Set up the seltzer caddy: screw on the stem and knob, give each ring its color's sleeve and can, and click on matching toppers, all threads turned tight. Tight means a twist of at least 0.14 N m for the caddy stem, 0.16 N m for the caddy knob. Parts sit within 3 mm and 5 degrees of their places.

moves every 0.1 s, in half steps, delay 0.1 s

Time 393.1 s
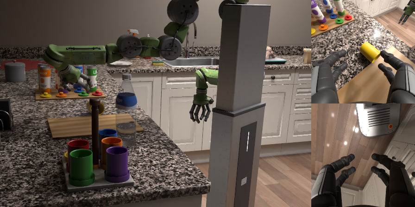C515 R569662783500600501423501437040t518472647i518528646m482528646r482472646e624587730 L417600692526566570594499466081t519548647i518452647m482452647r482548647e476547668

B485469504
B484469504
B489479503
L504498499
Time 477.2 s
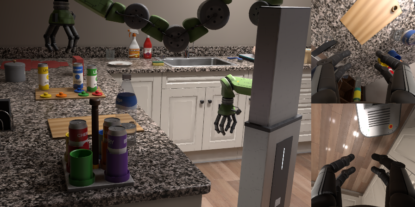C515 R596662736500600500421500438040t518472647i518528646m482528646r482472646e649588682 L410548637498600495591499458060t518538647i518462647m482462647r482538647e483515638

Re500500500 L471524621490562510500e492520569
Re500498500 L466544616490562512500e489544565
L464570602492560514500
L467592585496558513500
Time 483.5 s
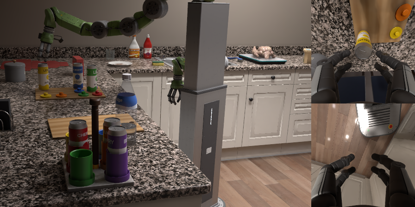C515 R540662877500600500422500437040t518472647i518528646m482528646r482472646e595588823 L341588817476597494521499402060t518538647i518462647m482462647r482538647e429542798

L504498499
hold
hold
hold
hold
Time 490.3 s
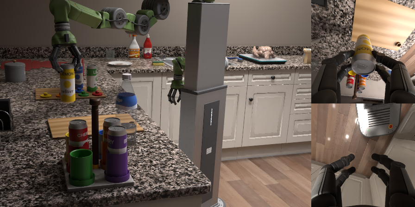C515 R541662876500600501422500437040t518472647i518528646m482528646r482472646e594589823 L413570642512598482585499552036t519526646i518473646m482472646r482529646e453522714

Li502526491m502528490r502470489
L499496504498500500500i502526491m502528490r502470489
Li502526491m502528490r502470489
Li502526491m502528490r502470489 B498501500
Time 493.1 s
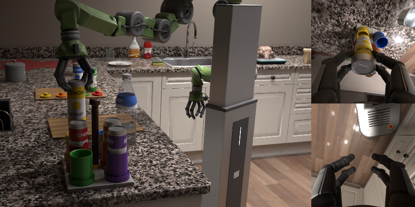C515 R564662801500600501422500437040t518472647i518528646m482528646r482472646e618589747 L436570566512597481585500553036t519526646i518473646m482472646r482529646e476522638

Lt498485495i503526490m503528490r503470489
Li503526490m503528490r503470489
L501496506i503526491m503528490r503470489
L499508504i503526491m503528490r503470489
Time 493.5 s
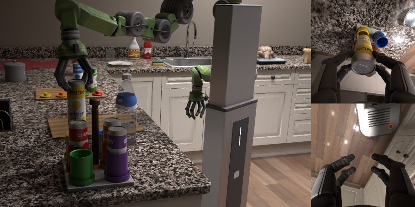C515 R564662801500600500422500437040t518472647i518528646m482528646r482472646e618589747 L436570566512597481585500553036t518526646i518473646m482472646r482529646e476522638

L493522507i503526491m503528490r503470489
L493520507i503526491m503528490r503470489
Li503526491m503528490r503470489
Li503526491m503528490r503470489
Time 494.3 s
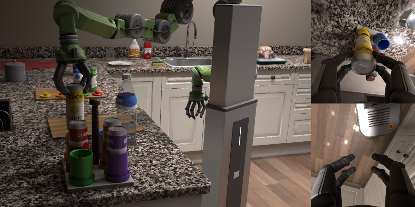C515 R564662801500600500422500437040t518472647i518528646m482528646r482472646e618589747 L435574567512597481585500553036t518526646i518473646m482472646r482529646e475524639

L503496504i503526491m503528490r503470489
Li503526491m503528490r503470489
Li503526491m503528490r503470489
Li503526491m503528490r503470489
Li503526491m503528490r503470489
L503504504i503526491m503528490r503470489
L502528502i503526491m503528490r503470489
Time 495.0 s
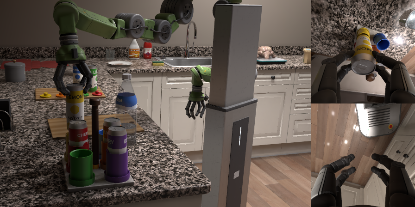C515 R564662801500600501422500437040t518472647i518528646m482528646r482472646e618589747 L435574567512597481585500553036t518526646i518473646m482472646r482529646e476525639

L504552499i503526491m503528490r503470489
L504566499i503526491m503528490r503470489
L502572502i503526491m503528490r503470489
L503570504i503526491m503528490r503470489
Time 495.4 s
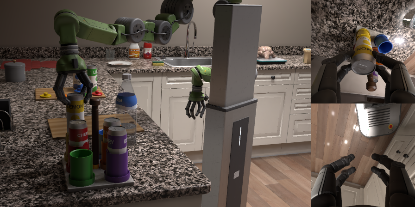C515 R564662801500600501422500437040t518472647i518528646m482528646r482472646e618589747 L435584567512597481585500553036t518526646i518473646m482472646r482529646e476530639

L503558504i503526491m503528490r503470489
L503542504i503526491m503528490r503470489
L503524504i503526491m503528490r503470489
L503508504i503526491m503528490r503470489
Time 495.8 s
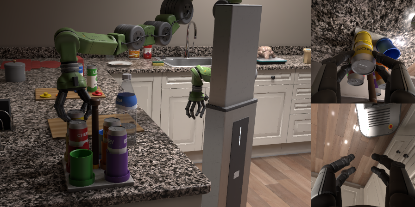C515 R564662801500600501422500437040t518472647i518528646m482528646r482472646e618589747 L435597567512597481585500553036t518526646i518473646m482472646r482529646e476536639

Li503526491m503528490r503470489
Li503526491m503528490r503470489
Li503526491m503528490r503470489
L500500502t500491497i502516495m502518495r502481494
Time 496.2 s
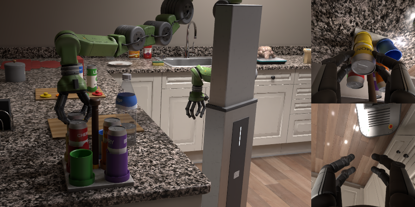C515 R564662801500600500422500437040t518472647i518528646m482528646r482472646e618589747 L435598567512597481585500553036t518526646i518473646m482472646r482529646e476536639

Lt500498500i500503500m500503500r500497500
Lt500501500i500499500m500499500r500501500
Lt500501500i500499500m500499500
L503500504t500502500i500498500m500498500r500501500
Lt500502500i500498500m500498500r500501500
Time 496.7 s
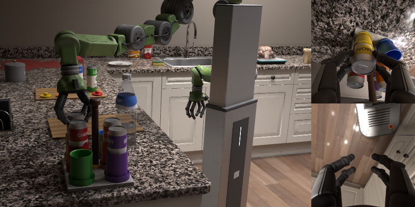C515 R564662801500600500422500437040t518472647i518528646m482528646r482472646e618589747 L435599567512597481585500553041t519528646i518471646m482469646r482532646e476536639

Lt500508500i500491500m500493500r500507500
Lt500509500i500491500m500492500r500509500
Lm500495500r500506500
Li500497500r500501500
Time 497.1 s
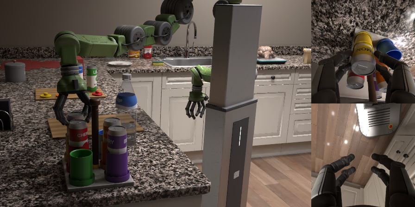C515 R564662801500600501422500437040t518472647i518528646m482528646r482472646e618589747 L435599567512597481585500553054t519535646i518465646m482464646r482537646e476536639

hold
hold
L500486502r500499500
L500458502
L501424506
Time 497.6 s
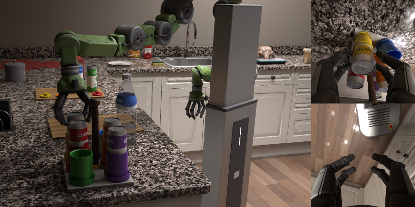C515 R564662801500600501422500437040t518472647i518528646m482528646r482472646e618589747 L435598567512597481585500553060t519538646i518462646m482462646r482539646e476536639

L502392510
L497374521500504498500e493450505
L490368536498508498500
L482384560498510498500
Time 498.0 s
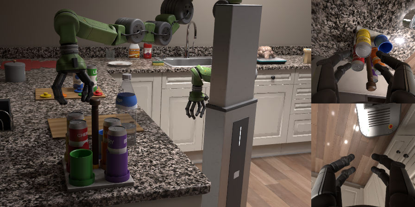C515 R564662801500600501422500437040t518472647i518528646m482528646r482472646e618589747 L435578568512597480586500552060t519538646i518462646m482462646r482538646e476528640

L472406588497514496500
L465438609497520496500
L460470626495524495500
L461496632493524495500
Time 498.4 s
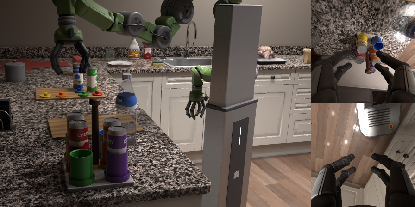C515 R564662801500600501422500437040t518472647i518528646m482528646r482472646e618588747 L428557587510596475592501540060t519538646i518462646m482462646r482538646e474525655

L464514636493526495500
L466524635493526497500
L468528635493528497500
L472528634493528497500
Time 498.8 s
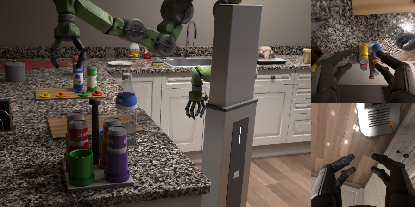C515 R564662801500600501422500437040t518472647i518528646m482528646r482472646e618588747 L421560612507595468597501524060t519538646i518462646m482462646r482538646e476532669

L474528634495530497500
L476526636496530499500
Re500502500 L478526635496532499500e521536565
L482526635496532499500e522534561
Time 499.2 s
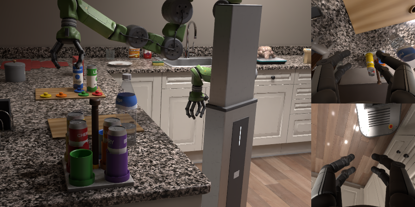C515 R564662801500600501422500437040t518472647i518528646m482528646r482472646e618588748 L415565639501593462600500503060t519538646i518462646m482462646r482538646e480540685

Re500502500 L486524636498534500500e521532555
L488522638500534500500e523528551
Re500500500 L490522637502534500500e520524547
L492522637502536500500e520518545
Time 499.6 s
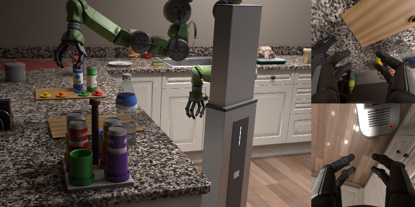C515 R563662801500600501422500437040t518472647i518528646m482528646r482472646e618589748 L411570667491591460598500479060t519538646i518462646m482462646r482538646e485547698

L497520638504536499500e519512541
Re500500500 L499520638506536497500e510510539
L498516636508536497500
L498516636507536495500
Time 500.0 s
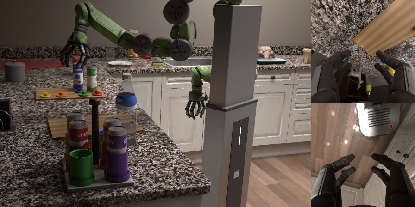C515 R564662801500600500422500437040t518472647i518528646m482528646r482472646e618589747 L409575700482592466588500452060t519538646i518462646m482462646r482538646e488550709

L500514636509536494500
L500512636509536494500
L500508636511536492500
L500508636509534492500
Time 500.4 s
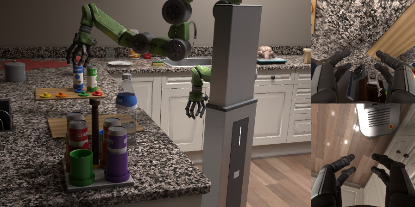C515 R564662801500600500422500437040t518472647i518528646m482528646r482472646e618589747 L408577725478594475575500434060t519538646i518462646m482462646r482538646e488549715

L500504636509532492500
Re500498500 L500504636509532490500e471486556
L500500636511532490500
L502500635509530490500
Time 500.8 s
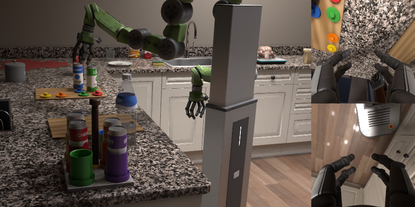C515 R564662801500600500422500437040t518472647i518528646m482528646r482472646e618589747 L408579757481597486555499416060t519538646i518462646m482462646r482538646e481544729

L504500637507528491500
L506500637507526493500
L508502636507526493500
L512508632505526495500
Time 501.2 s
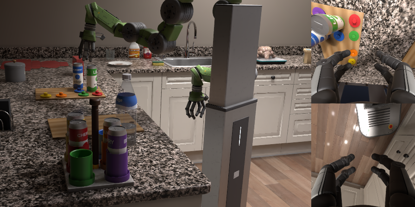C515 R564662801500600500422500437040t518472647i518528646m482528646r482472646e618589747 L409579783485599492539499408060t519538646i518462646m482462646r482538646e476538741

L513516628504524497500
L514528609504520497500
L512536575504512499500
L506536537504506499500
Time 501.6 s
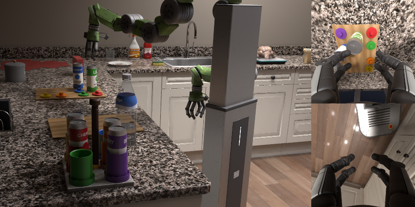C515 R564662801500600500422500437040t518472647i518528646m482528646r482472646e618589747 L411583809488599496523499403060t519538646i518462646m482462646r482538646e472529756

L502520512
L500504500502502502500
hold
hold
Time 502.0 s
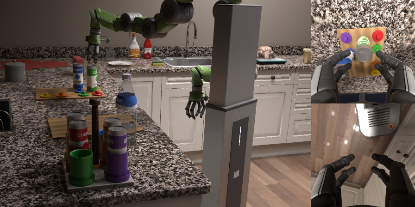C515 R564662801500600500422500437040t518472647i518528646m482528646r482472646e618589747 L412588814488599497520500402060t519538646i518462646m482462646r482538646e472529759

hold
hold
L499500494
hold
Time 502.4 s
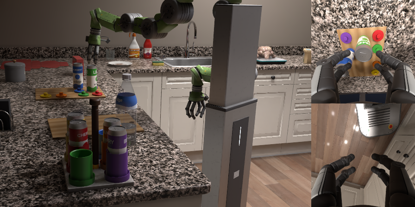C515 R564662801500600500422500437040t518472647i518528646m482528646r482472646e618589747 L412588815488599498520500402060t519538646i518462646m482462646r482538646e472530759

hold
hold
L502500498
L502514498
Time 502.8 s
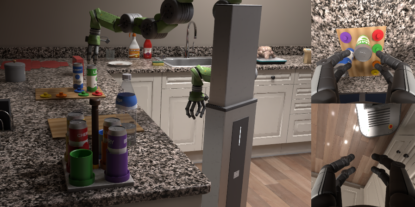C515 R564662801500600500422500437040t518472647i518528646m482528646r482472646e618589747 L411589814488599498520500402060t519538646i518462646m482462646r482538646e471530759

L504530497
L504542497500500498500
L502542498
L502536498
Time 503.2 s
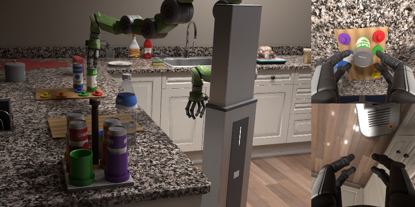C515 R564662801500600500422500437040t518472647i518528646m482528646r482472646e618589747 L412595814489599497520500402060t519538646i518462646m482462646r482538646e471532759

L504528497
L504514497
hold
hold
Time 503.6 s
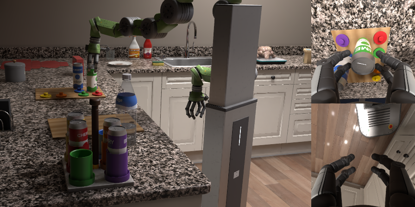C515 R564662801500600500422500437040t518472647i518528646m482528646r482472646e618589747 L412600814489599497520500402060t519538646i518462646m482462646r482538646e471534759

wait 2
Lt500495500i500506500m500505500r500494500
Lt500489500i500511500m500511500r500489500
Lt500489500i500512500m500512500r500488500
Lt500499501i500501500m500501500r500498500
Lt500496499i500508498m500509498r500491498
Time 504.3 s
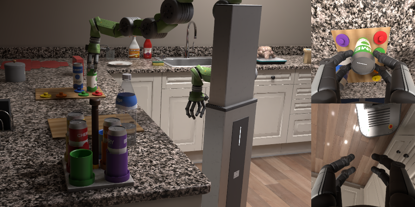C515 R564662801500600500422500437040t518472647i518528646m482528646r482472646e618589747 L412600814489599497520500402042t519529646i518471646m482469647r482531647e471534759

Lt500488496i500519494m500521494r500479494
Lt500481493i500529489m500530489r500470489
Lt500484495i500526491m500528490r500470489
Lr500470489
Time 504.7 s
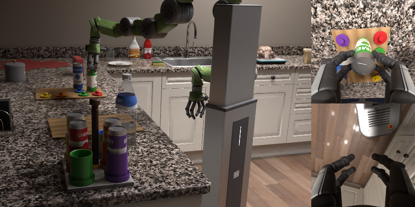C515 R564662801500600500422500437040t518472647i518528646m482528646r482472646e618589747 L412600814489599497520500402035t519525645i518474645m482472646r482529646e471534759

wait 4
L504496497
hold
hold
L503466493
L502438488500498500500e503488493
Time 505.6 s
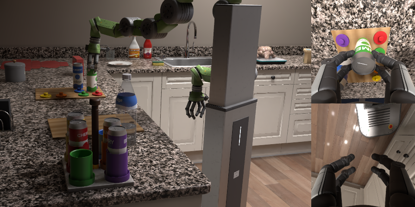C515 R564662801500600500422500437040t518472647i518528646m482528646r482472646e618589747 L412600814489599497520500402035t519525645i518474645m482472646r482529646e471534759

L498426466502494500500e499498480
Re498496502 L498434439500490500500e502506465
L495450412500484500500
L496472393500482498500
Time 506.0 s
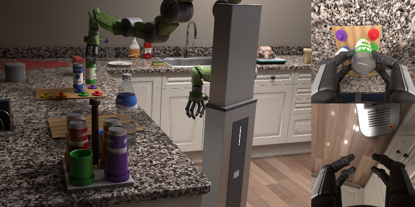C515 R564663801500600500422500437040t518472647i518528646m482528646r482472646e618588747 L411586806488599497525500403035t519525645i518474645m482472646r482529646e472535754

L497488385500480498500
L497494385500478500500
L499500387498478500500
L500508392498478498500
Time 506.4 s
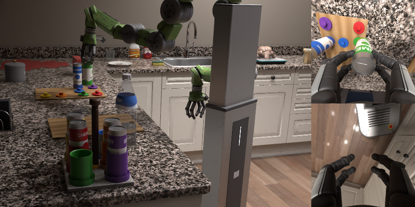C515 R564662801500600500422500437040t518472647i518528646m482528646r482472646e618588747 L410585782489599497539501408035t519525645i518474645m482472646r482530646e475541740

L502514416498482498500
L504516440498488500500
L505510469
hold
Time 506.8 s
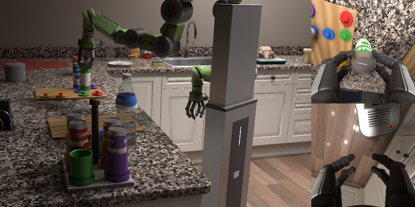C515 R564662801500600500422500437040t518472647i518528646m482528646r482472646e618588747 L410588766490599495549500413035t519525645i518474645m482472646r482530646e479547730

hold
hold
hold
hold
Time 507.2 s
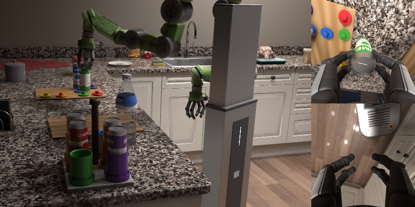C515 R563662801500600500422500437040t518472647i518528646m482528646r482472646e618588747 L410588766490599494549500413035t519525645i518474645m482472646r482530646e479547730

B497502504
Lt499486495i501525491m501527490r501469488 B490508516
B480516534
Li501525491m501527490r501470488 B470523550
